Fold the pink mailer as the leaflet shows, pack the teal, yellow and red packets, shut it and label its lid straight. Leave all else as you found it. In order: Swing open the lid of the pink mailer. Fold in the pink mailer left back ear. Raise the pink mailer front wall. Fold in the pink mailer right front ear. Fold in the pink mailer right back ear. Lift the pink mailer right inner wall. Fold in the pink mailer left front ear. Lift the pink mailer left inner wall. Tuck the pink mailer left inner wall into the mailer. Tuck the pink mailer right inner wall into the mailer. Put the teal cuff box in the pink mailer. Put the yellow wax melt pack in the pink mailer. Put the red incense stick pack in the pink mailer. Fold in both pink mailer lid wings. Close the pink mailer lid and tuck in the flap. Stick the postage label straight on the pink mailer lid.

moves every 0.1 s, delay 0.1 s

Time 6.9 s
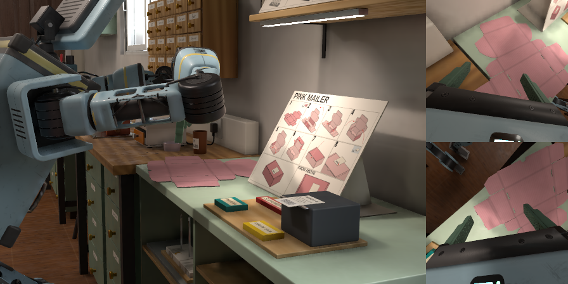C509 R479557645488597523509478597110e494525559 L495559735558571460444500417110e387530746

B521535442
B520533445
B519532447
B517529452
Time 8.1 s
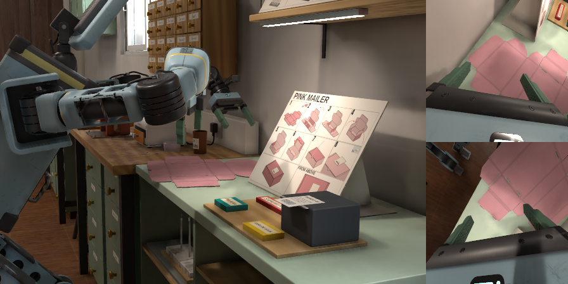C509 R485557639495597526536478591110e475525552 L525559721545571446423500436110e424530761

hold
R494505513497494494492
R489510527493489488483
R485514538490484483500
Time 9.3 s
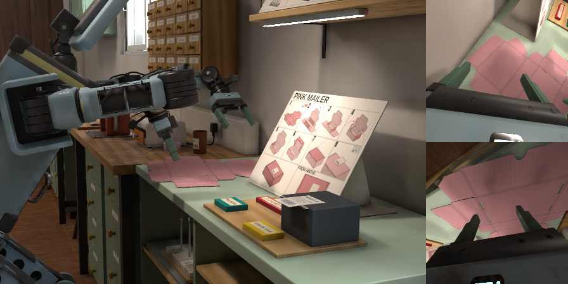C509 R472583677537593505483501599080e481524604 L525559722545571446423500436110e424530761

R498526510
R500521504
R500518501
R500511500
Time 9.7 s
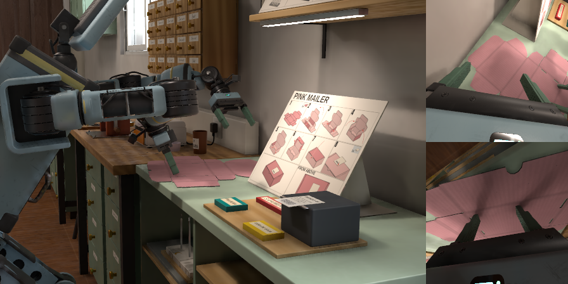C509 R472590680538592506483500599079e481529607 L524559721545571446423500436110e424530761

R500511498
R497511490499498501500
R494511480499495502500
R492511471499493502500
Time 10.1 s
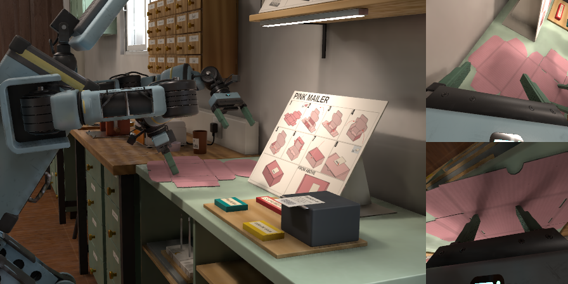C509 R471590678538592508480500598079e481529604 L525559722545571446423500436110e424530761

R491511466499493502500
R492511467499493502500
R493511472499494502500
R495511481
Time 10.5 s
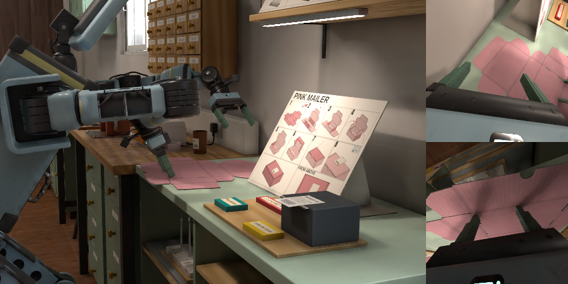C509 R468590667538592512470500595080e483528593 L524559722545571446423500436110e424530761

R497511489499499501500
R499506493502500492500
R499501494505500481500
R500500496508500474500
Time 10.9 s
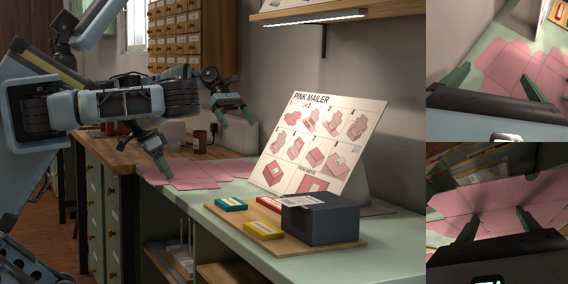C509 R467590665551585517469500595080e483527594 L525559721545571446423500436110e424530761

R499499498509500471500e494492535
R499500499509500470500e488480551
R499501500508500472500e481479560 Le500502500
R499507500506500479500e480489553 Le500501500
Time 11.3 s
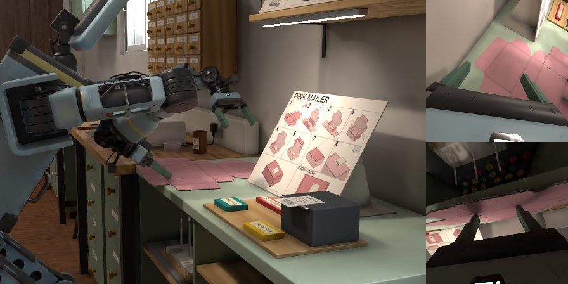C509 R467589664581552527469500595080e478521614 L525559721545571446423500436110e424531761

R500512499504500487500e484498539
R500513498501500495500e491502521
hold
hold
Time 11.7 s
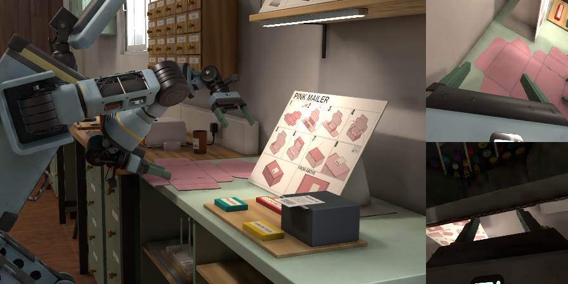C509 R467589665589536529469500595080e473520625 L524559721545571446423500436110e424530761

hold
L506505503500499500480
L510511505501497501461
L512515505501497501500
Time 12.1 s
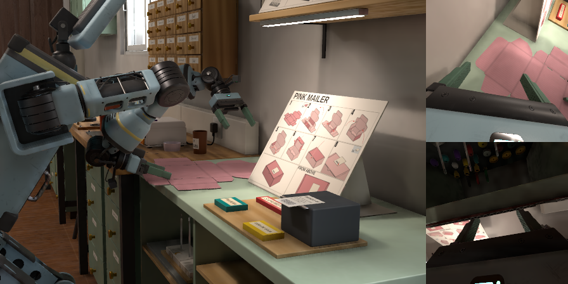C509 R467589665589536528469500595080e473520625 L526561723546571447424500435096e425531760

L512514505501497501460
L512515506501497501470
L511516505501497501465
L511517506501497501500
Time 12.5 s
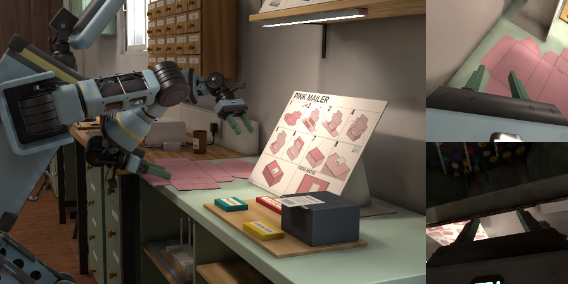C509 R467589665589536528469500595080e473520625 L531567725547573450427500431038e428533756

L511518506501497501474
L511521506
L511524505501498501482
L510528504
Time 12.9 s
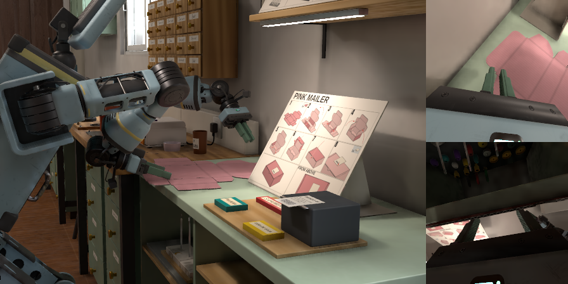C509 R467589665589536528469500595080e473520625 L535576727548574452430500429000e432537750

L507531503501498500500
L504529502
L502523502500500500500
L500519500500501500500
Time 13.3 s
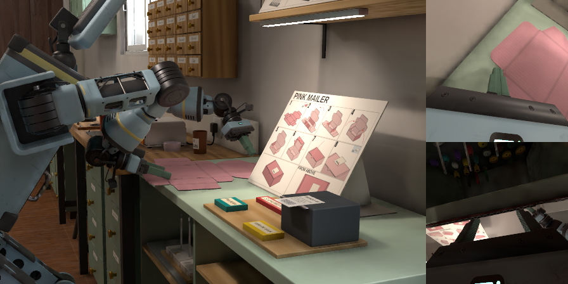C509 R467589665589536528469500595080e473520625 L537587728548574453430500428000e434543747

L499518499
L499511500500501500500
L500506500500501501500
hold
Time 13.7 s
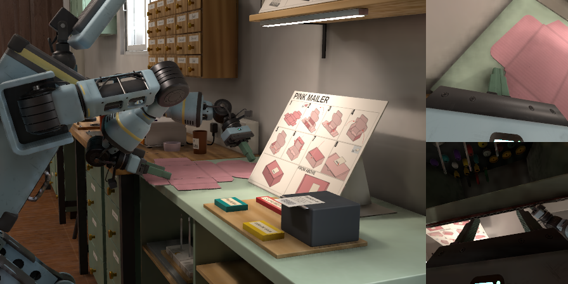C509 R467589665589536528470500595080e473520625 L536590728548574453430500429000e434545747

hold
L496505499500502501500
L492504498500504500500
L489503497499505500500
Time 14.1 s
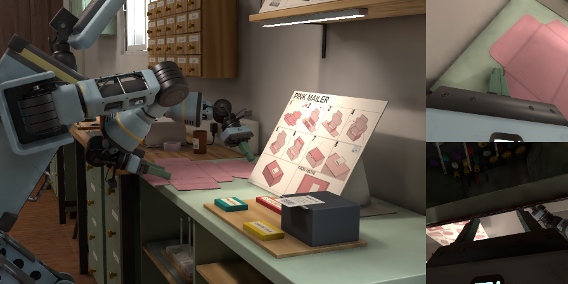C509 R467589665589536528469500595080e473520625 L535590727548573451428501431000e432545749

L489502497499505501500
L492502497
L495500496
L497494496499503501500
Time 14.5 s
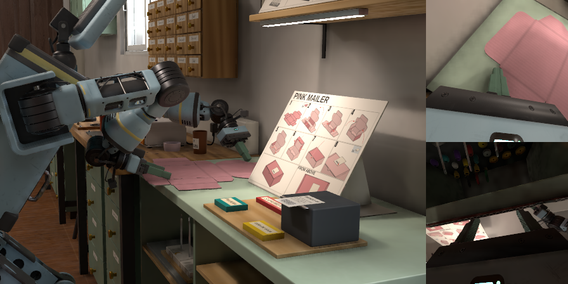C509 R467589664589537529469500595080e473520625 L532590727547573450426501433000e430545752

L498485495499504501500
L496477494498504501500
L494471493498505500500
L490466492497506500500
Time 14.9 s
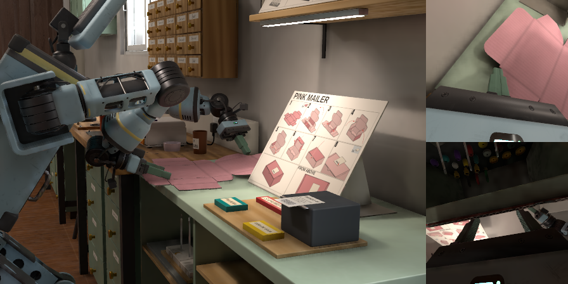C509 R467589664589537529469500595080e473520625 L531582727545572447423502436000e430542754

L486460491497507500500
L481458489497509500500
L475457488497512500500
L469459486496512499500
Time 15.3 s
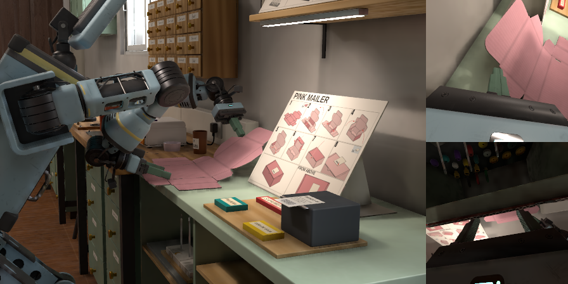C509 R467589664589537529469500595080e473520625 L524564725540570440416501446000e426535759

L465464485495511499500e479489523
L462470485495509499500e476491525
L462478486496508499500
L466486487496507500500
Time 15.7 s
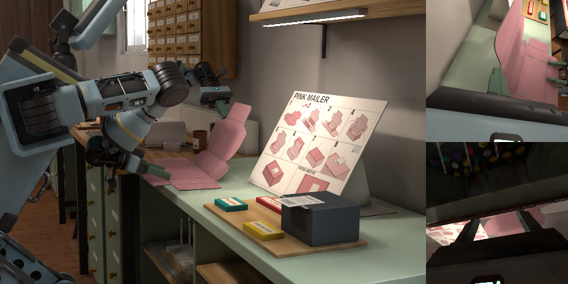C509 R467589664589536528469500595080e473520625 L508551720534565432410502456000e416531770

L474493490497505501500
L496502496498502501500
L517510503500499501500
L533519509501496502500
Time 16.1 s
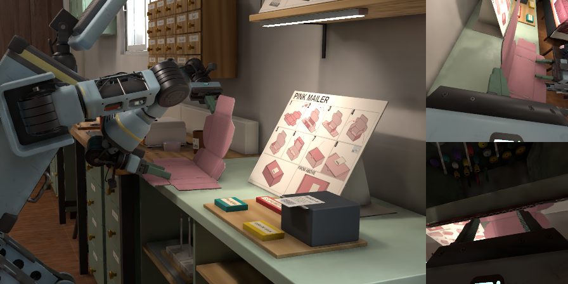C509 R467589664589536528469500595080e473520625 L505549719533563430409501458000e414532771

L539525514502494502500
L536531522502493502500
L528533530503493502500
L516532534504494502500
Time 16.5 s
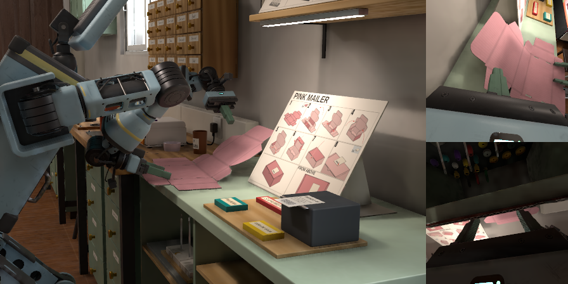C509 R467589664589537529469500595080e473520625 L520560728537566434413500450000e423535763

L505532532504495502500
L499533528505497503500
L497534523505498503500
L498535512505499503500
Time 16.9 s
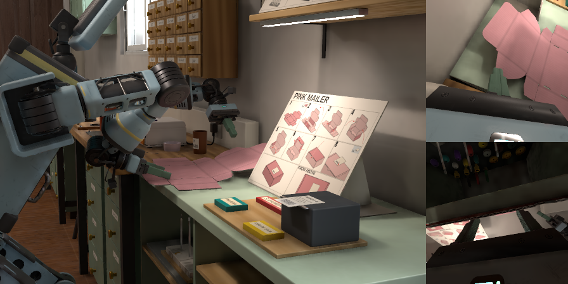C509 R467589664589537529469500595080e473520625 L520574740538571441416500446000e423539762

L499539504506499504500
L500535496505501504500
L499530494504502503500
L500518496
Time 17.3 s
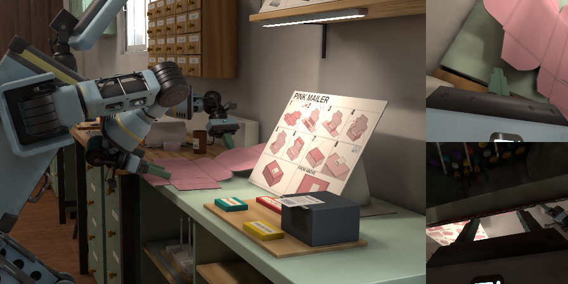C509 R467589664589537529469500595080e473520625 L519588740534577446415500447000e424544761

hold
L501501500501500500500
hold
hold
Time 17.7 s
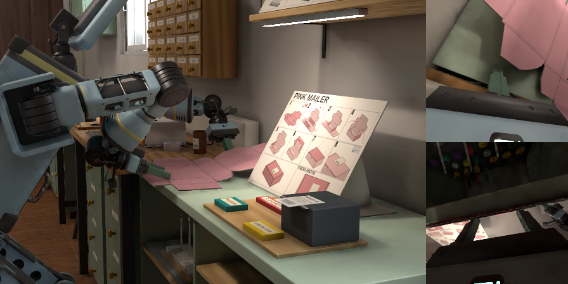C509 R467589664589537529469500595080e473520625 L519590739534578447415500447000e424544761

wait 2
L502502501
hold
L502502500
hold
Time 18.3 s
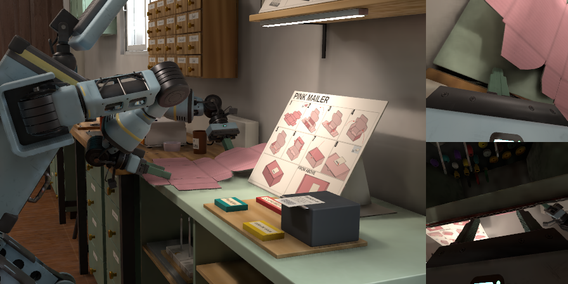C509 R467589664589537529469500595080e473520625 L519590739534578447415500447000e424544760

hold
hold
L508502491496501498500
L513502480492503496500
L512501471492505496500
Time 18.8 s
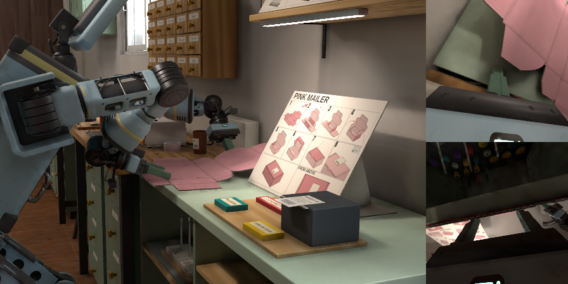C509 R467589664589537528469500595080e473520625 L521590737535575443415500448000e427546757

L508499468493505496500
L501499473494504497500e499503500
L494497481495503497500
L482491487495502497500
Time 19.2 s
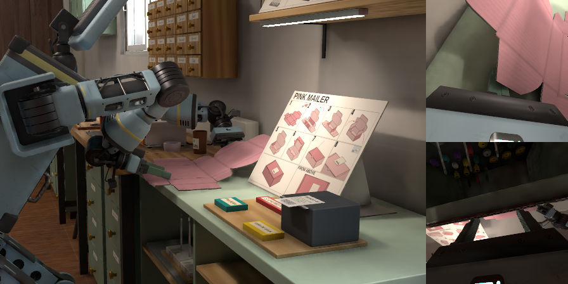C509 R467589664589537529469500595080e473520625 L523589725534567434411500454000e427548757

L472487487494503497500
L467480488493506497500
L465475487493510498500
L464473485496511499500
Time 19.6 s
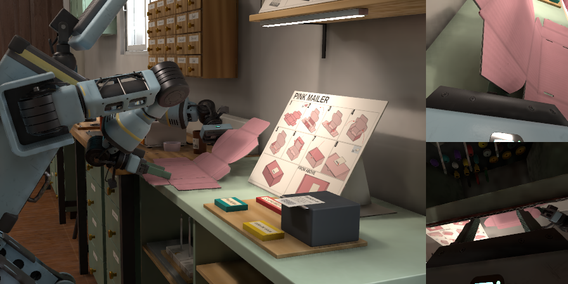C509 R467589664589536528469500595080e473520625 L510582719533559426408500460000e415549769

L463478485499511500500
L463485485499508500500
L463494486500505501500
L465506488500503501500
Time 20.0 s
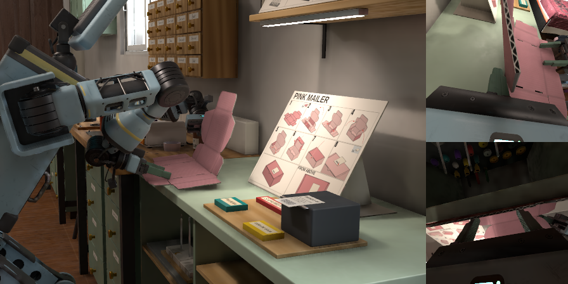C509 R467589664589536528470501595080e473520625 L494574713523557421404500472000e406547776

L470515490
L475519492e480504510
L480517493
L489511496
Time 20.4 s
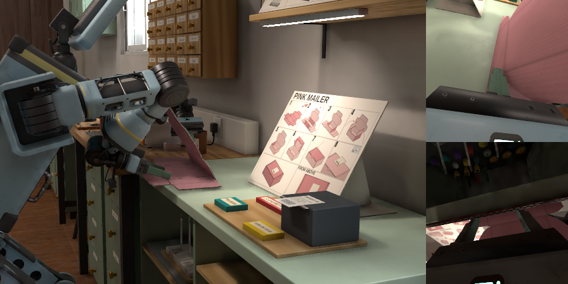C509 R467589664589537528469500595080e473520625 L482578709522557421404501474000e397549780

L498505499
L508496502
L517489505
L526487509
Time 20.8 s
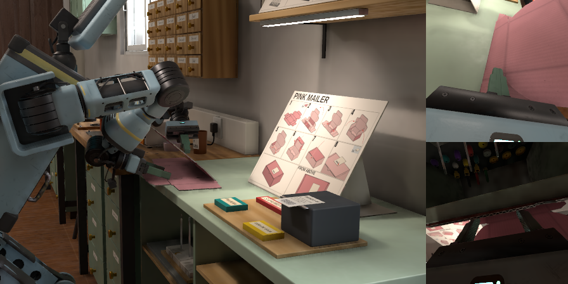C509 R467589664589537529469500595080e473520625 L482578709521557421403500474000e399549780

L533490513501500501500
L535496517503500501500
L533502520505500501500
L524508522508499502500
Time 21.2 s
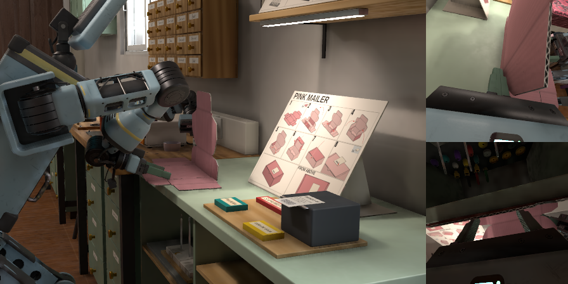C509 R467589664589537529469500595080e473520625 L495575715520560422403500474000e410547773

L514511522509498502500
L504516524510495503500
L496519527510492503500
L490519525508490503500
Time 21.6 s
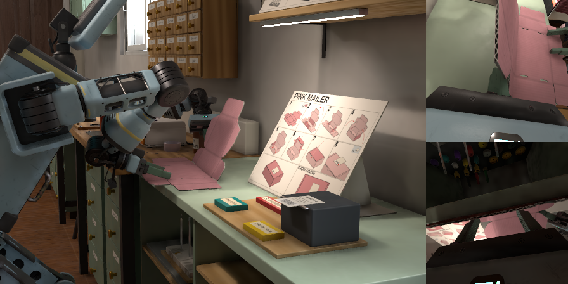C509 R467589664589537529469500595080e473520625 L499580725521570432405500470000e410544774

L489516519506490502500e481497514
L494510511503494501500e487496509
L499504504
hold
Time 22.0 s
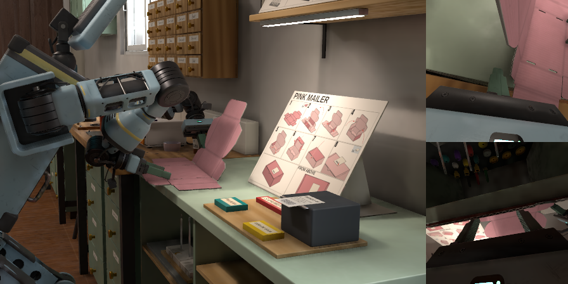C509 R467589664589537529469500595080e473520625 L495585732527575440409500459000e405543777

hold
L505506493498498499500
L508510486495496498500
L503508486495497498500
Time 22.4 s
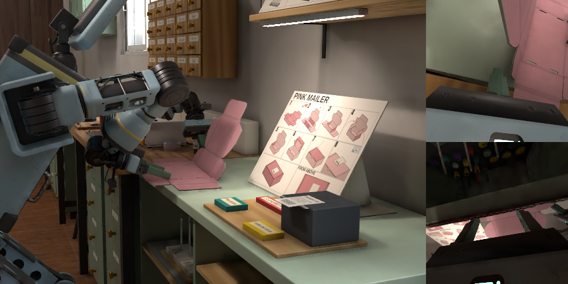C509 R467589664589537529469500595080e473520625 L496586730529574439409500458000e405545777

L495502491497498499500
L484495496
L476491497
L474489494
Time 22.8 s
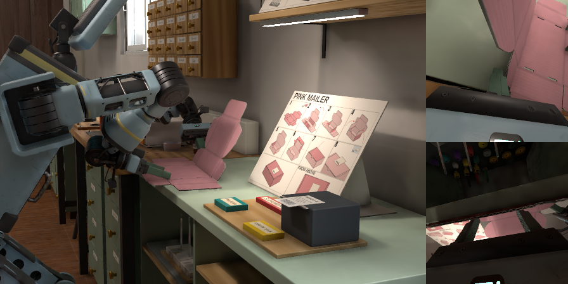C509 R467589664589537529469500595080e473520625 L492586726532571437411500455000e399545780

L474490489
L478492484499498500500
L483494481500494500500
L492495479501488502500
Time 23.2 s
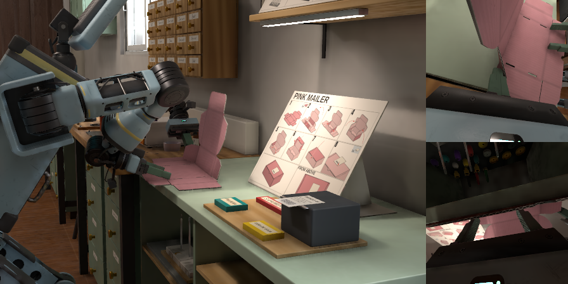C509 R467589664589537529469500595080e473520625 L481582721534571438412500453000e391543784

L502495478502482503500
L510495477503481502500e514485495
L514497478502483502500e520485492
L518501481501488502500
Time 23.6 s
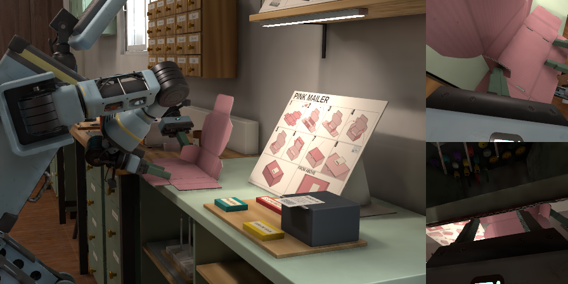C509 R467589664589537529469500595080e473520625 L482580711546574451426501433000e396537783

L517504484
L502500488505506504500
R501511499 L485495491510516508500
R501504499499500504500e498491500 L477491492512520510500
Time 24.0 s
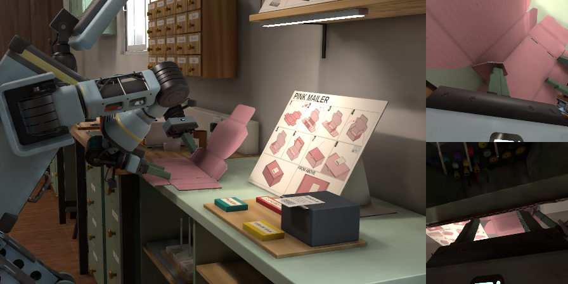C509 R467589664589537529469500595080e473520625 L484579705543579455426501432000e403534779

R500495500499500505491e493478501 L478492492513521511510
R497489502497501509500e492467496 L489500490517520511500
R491485504496502513476e495465489 L500510488520519510526
R483488507496502517500e497474487 L506518488520517508500
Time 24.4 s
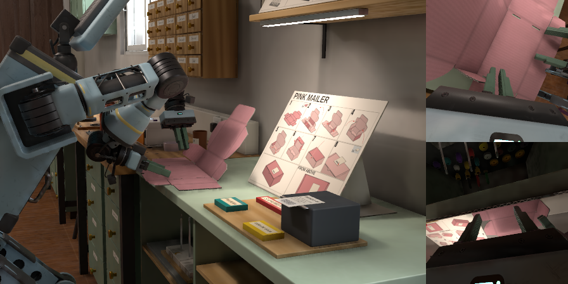C509 R466586665585545527470501595064e470509624 L478578701517592466410501457016e415528770

R477492509495502519474 L507524492517514507516
R475495508495502517500 L505527497510508504500
R474498505495501515474 L504525500
R472505501496501513500 L502522501
